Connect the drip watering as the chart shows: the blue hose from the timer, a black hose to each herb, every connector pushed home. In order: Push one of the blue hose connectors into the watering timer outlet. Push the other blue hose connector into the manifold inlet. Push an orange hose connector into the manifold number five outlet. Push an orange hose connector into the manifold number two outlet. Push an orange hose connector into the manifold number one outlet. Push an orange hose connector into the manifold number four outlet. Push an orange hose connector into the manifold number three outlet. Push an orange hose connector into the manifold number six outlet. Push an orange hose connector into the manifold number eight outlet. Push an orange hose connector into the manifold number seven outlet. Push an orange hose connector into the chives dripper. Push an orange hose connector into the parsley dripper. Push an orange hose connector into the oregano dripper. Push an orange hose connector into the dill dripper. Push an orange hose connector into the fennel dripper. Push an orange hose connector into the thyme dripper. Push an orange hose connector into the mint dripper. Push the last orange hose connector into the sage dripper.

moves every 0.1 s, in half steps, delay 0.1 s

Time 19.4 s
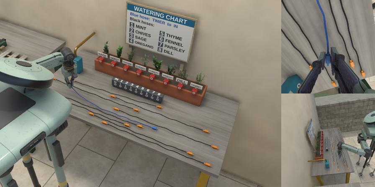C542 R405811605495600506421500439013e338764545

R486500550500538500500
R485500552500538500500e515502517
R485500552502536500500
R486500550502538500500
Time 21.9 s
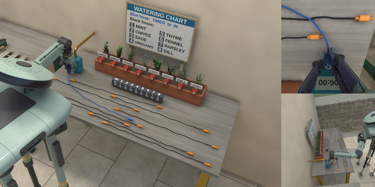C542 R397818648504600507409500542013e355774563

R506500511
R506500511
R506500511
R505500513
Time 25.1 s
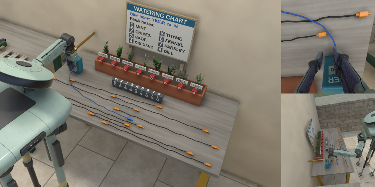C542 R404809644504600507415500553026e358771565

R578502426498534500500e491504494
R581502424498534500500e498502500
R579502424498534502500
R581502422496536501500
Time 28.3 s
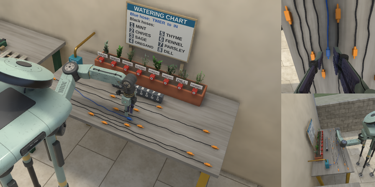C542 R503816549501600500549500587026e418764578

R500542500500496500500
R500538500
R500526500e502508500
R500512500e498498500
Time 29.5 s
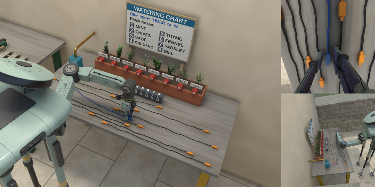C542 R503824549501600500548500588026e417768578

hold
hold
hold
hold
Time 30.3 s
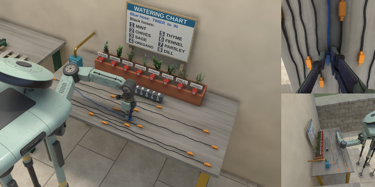C542 R503823549501600500547500588013e417768578

R497456505500480500500
R493448513500470500500
R484452529500462502500
R477464542500462502500e468472496
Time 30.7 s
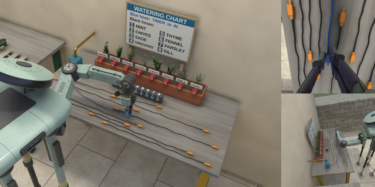C542 R502815551501600500532500595013e416764578

R471478553500460500500
R471490555500460500500
R468496559500460500500
R468500559502462502500
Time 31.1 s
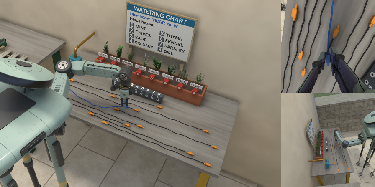C542 R496811562501600500503500600013e408761577

R468500557502462500500e464492497
R470500557500460500500e464488495
R468500557500460500500
R468502559500460500500
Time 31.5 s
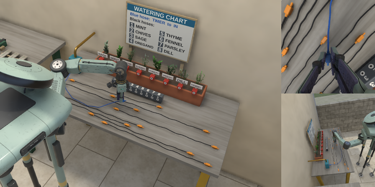C542 R489811574500600500475500597013e400759577

R468500557502462500500
R468500559502462502500
R468500557500462502500
R468500557500460500500e476496495
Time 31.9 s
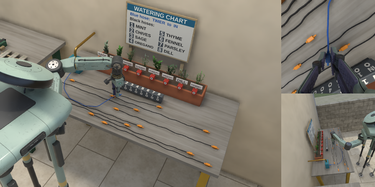C542 R483811587500600500449500586013e394759576

R468500557502460500500e479492494
R468500559502460500500e483492494
R470504559500462500500e486500497
R474508558500462500500e490502498
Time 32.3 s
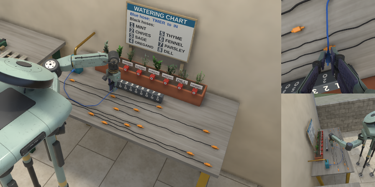C542 R476811599500600500426500567013e390759575

R484522550500462500500e498508502
R494534542502464500500e505512505
R504534531502474500500e509514506
R506524522502484500500e511510504
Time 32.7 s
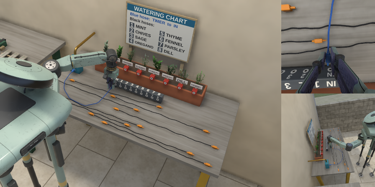C542 R473816609500600500411500546013e389760575

R506512511
hold
hold
hold
R501498506498498498500
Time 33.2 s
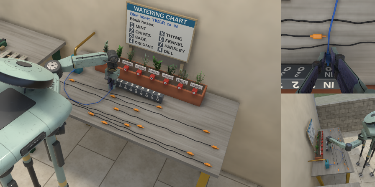C542 R474818611499600500409499542013e391762576

R504498513
R505500515
R507500516
R507500516
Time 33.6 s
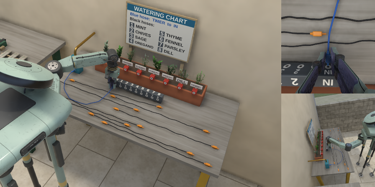C542 R475818613500600499409501541013e393763577

R507500516
R509500518
R509500518
R507500516
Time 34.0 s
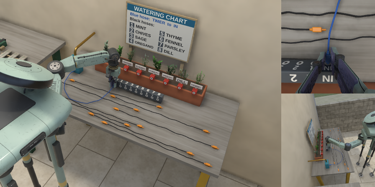C542 R476818616500600498409500541013e396763577

hold
R502502502
R498502498
hold
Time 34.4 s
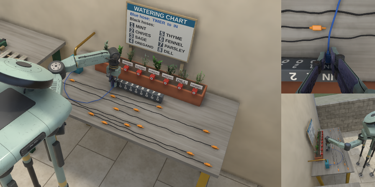C542 R476818617500600499409500541013e396763577

R498500498
hold
hold
R498500498500500500514
R498500498500500500513
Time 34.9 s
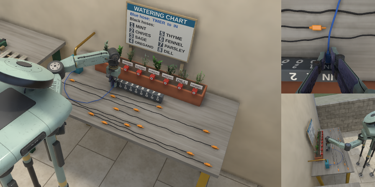C542 R476818616501600500409501541013e394763577

hold
hold
hold
hold
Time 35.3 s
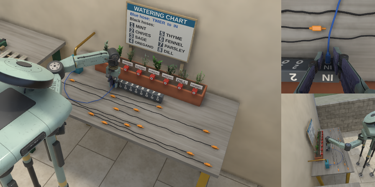C542 R476818616501600500409501541026e394763577

R500492498
R499478496e501480496
R500466492500508500500
R500458482500520500500
R502466468500532502500
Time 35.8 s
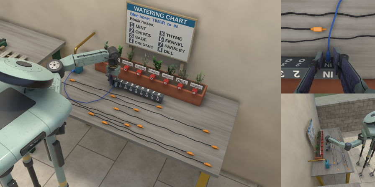C542 R476814615501600500410501543026e394760576

R507478455500536502500
R509490445498538500500
R510498441498540500500e492498498
R511500443500538500500e495494497
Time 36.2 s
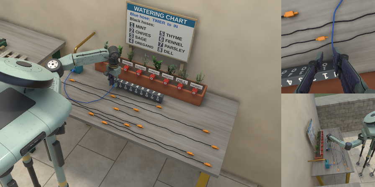C542 R477809606500600500423500564026e393759576

R517500444500538500500
R521500445500538500500
R525502448498538502500
R533502449498538500500
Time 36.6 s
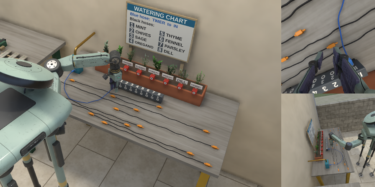C542 R480809595500600500444500583026e392759575

R538502453500538500500e529504506
R541502457500538500500e536496503
R542500462500538500500
R546502464500538500500
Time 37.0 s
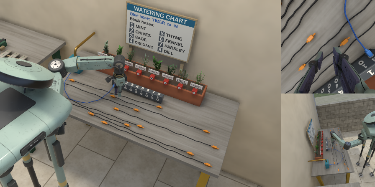C542 R488809585500600500469500595026e398759577

R548502467500536500500
R549502469500536500500
R551502469500538500500
R553502470500538500500e553502498
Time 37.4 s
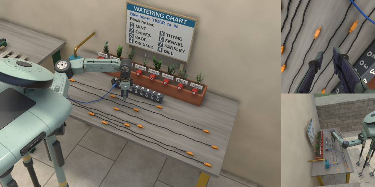C542 R498810577499600500496500600026e408761577

R553502470500538500500e552500496
R551504471500538500500e548504495
R546512473500536500500e548510495
R537516479500532498500
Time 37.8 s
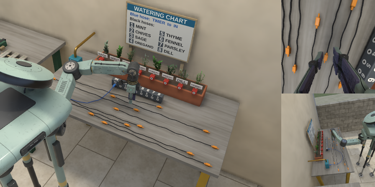C542 R508810571499600500523500597026e420762577

R521518488500522498500
R507516495500512500500
hold
hold
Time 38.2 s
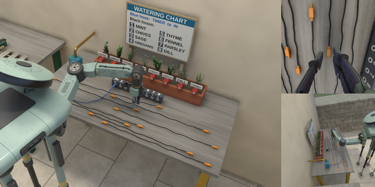C542 R514814568499600500540500592026e425764576

hold
hold
R500510502500502498500
R499520504498504498500
R499536504
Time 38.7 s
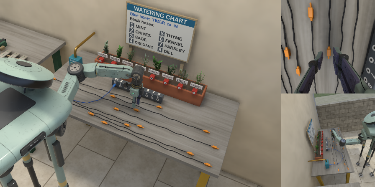C542 R514814568500600501541500591026e425765577

R501546504
R502540502500502500500e495514503
R500526500
R500512500
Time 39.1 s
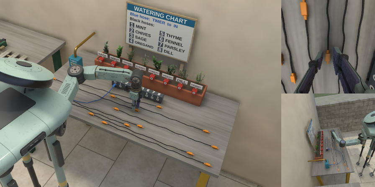C542 R514823569500600500542500591026e424769578

hold
hold
R500500500500500498474
hold
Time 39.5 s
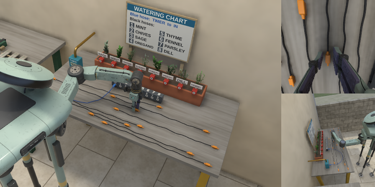C542 R514824569500600500542500591026e424769578

R500500500500500500500
hold
hold
hold
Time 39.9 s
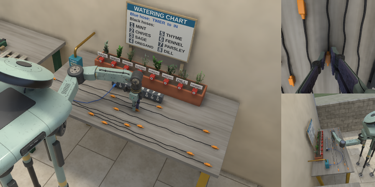C542 R514824569501600500542500591013e424770578

hold
hold
R500490500500498500500
R500480500500492500500
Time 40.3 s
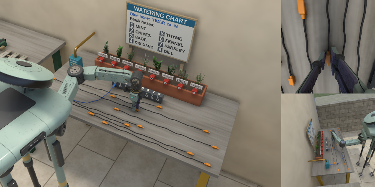C542 R514824569501600500542500591013e424770578

R500474500500480500500
R500474500500470500500
R502474502500464500500
R501472504500462500500e503476495
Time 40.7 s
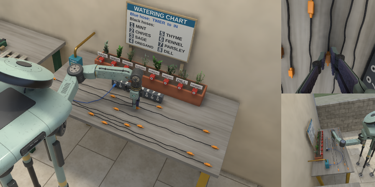C542 R514819569501600500527500596013e424767577

R502474509500462500500
R502476511500462500500
R503480515500462500500
R504480519500460500500
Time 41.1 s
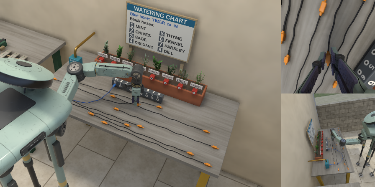C542 R514814571501600500500500600013e424763576

R506484522500462500500e505484495
R505490524500462500500e507484495
R505494526500462500500
R505498527500462500500
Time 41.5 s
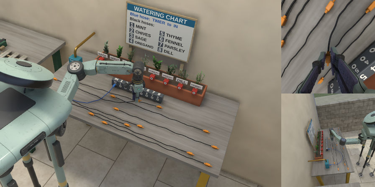C542 R515811576500600500472500596013e425760575

R505500527500462500500
R507502526500462500500
R507504526502462500500
R507506526502462500500e509494496
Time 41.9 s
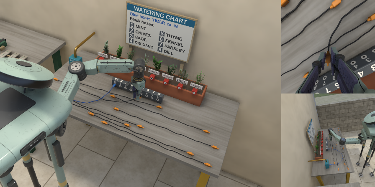C542 R516811581500600500446500584013e427760575

R507506526500462500500e507494495
R505508524500460500500e509498498
R506514520500460500500e506504499
R507518518500462500500e506506499
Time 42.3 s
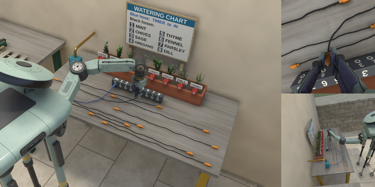C542 R518812586500600500425500566013e429760574

R505522515500464500500e506510501
R506520511500466498500e506504501
R506518511500474498500e504506501
R504512511500486500500
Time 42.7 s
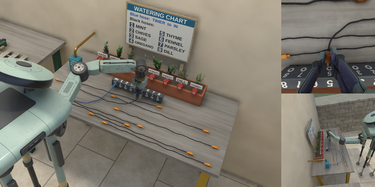C542 R519817589500600500410500544013e430761574

R502508509
hold
hold
hold
hold
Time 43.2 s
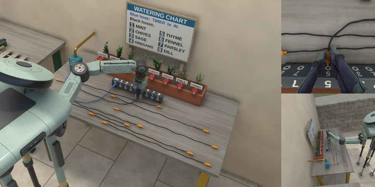C542 R519818591500600500409500541013e431762574

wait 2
R501500504500498500500
R502500509
R506500511
R507500514
R507500514502500500500
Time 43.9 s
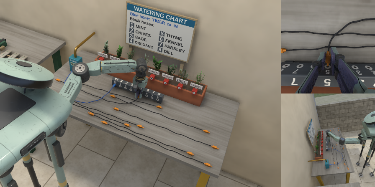C542 R520818593500600500408500540013e432763574

R507500516
R509500518
R509500518
R507500516
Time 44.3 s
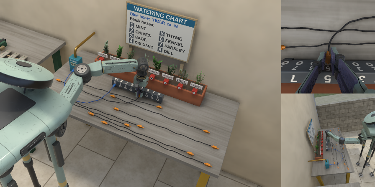C542 R521818595499600499408499540013e434763574

hold
R503500505
R500500500
R498500498
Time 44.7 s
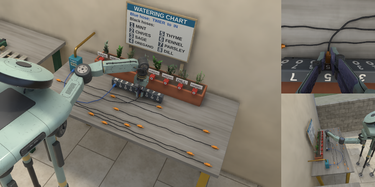C542 R522818595499600499408499540013e435764573

hold
hold
R500500500500500500514
R500500500500500500513
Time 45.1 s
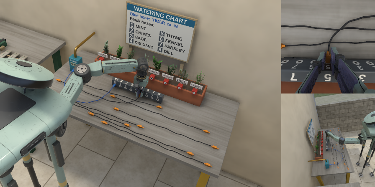C542 R521818595500600501408500540013e434763574

hold
hold
hold
hold
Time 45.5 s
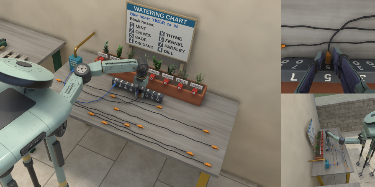C542 R521818595500600501408500540026e434763574

R498498500
R498486498
R497472495500496500500
R495466495500486500500e497476495
R491468496500474500500e491474496
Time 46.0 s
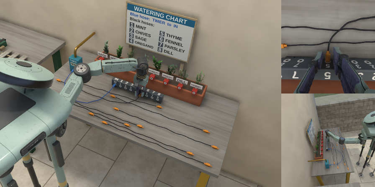C542 R521815595500600501408500539026e433762574

R480476498498466500500e480480500
R470482498498462500500
R463490501500462500500
R461496502500462500500
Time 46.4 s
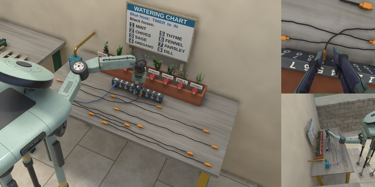C542 R517810594500600500402500518026e429758574

R459500502500462500500
R459502502498462500500
R461500502498462502500e461486500
R461500502500464502500
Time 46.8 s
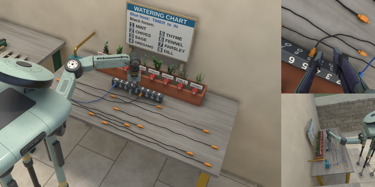C542 R508809594501600500401501486026e418755575

R461500502500464500500
R461502502500462500500
R461502502498462500500
R459502502498462500500
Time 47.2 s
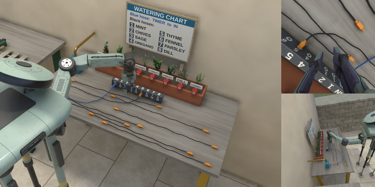C542 R499809595500600500408500460026e410753575

R459500502500462500500e460512504
R461500502500462502500
R461502502500464502500
R461500502500464500500
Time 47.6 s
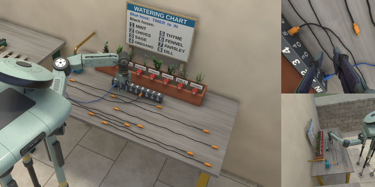C542 R492810595500600500421500439026e404755575

R461502502500462500500
R461506502498462500500
R463512503498462500500
R471514502500466500500e473490493
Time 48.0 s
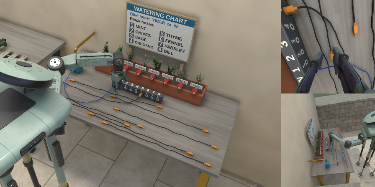C542 R484810596500600500441500419026e395753574

R482516500500474500500
R492514500500484500500
R498510500500492500500
hold
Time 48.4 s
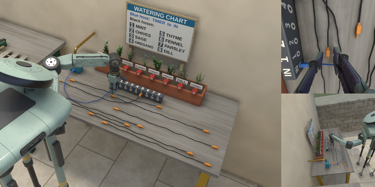C542 R479813596501600500457500410026e391753573

hold
hold
R500510502500502502500
R500520502
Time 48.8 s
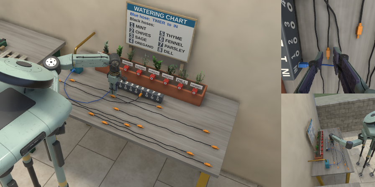C542 R479814596501600500459500409026e391753573

R500536502
R500544502500502500500
R500540500
R500528500
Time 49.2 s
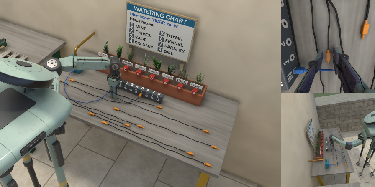C542 R479822596500600500457500410026e391756575

R500512500
hold
R500500500
R500500500500500500474
hold
